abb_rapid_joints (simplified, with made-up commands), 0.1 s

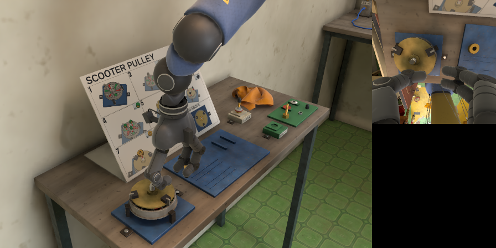R joints 135 2 -123 111 -47 32 -69, 624 130 90, 1 -2 -100, -7 -100 2, 30, tips 0 -27 158, 15 25 160, -15 26 160. Torso joints 539. Base. Camera 194 655 642, 52 -68 -51, -79 -61 1
MoveAbsJ [134.8,2.2,-123.1,110.8,-47.4,31.6,-69.1], v10, fine, tool0;
g_MoveTo 30.2;
Set_thumb [0.0,-27.3,158.2];
Set_index [15.2,25.3,160.2];
Set_middle [-15.2,25.5,160.2];
Set_torso [539.2];
Set_base [0.0,0.0,0.0];

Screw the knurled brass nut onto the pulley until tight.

MoveAbsJ [135.3,4.5,-126.2,112.1,-45.9,30.7,-80.3], v300, fine, tool0;
g_MoveTo 30.7;
Set_thumb [0.0,-27.5,158.2];
Set_index [15.2,25.9,160.1];
Set_middle [-15.2,26.0,160.1];
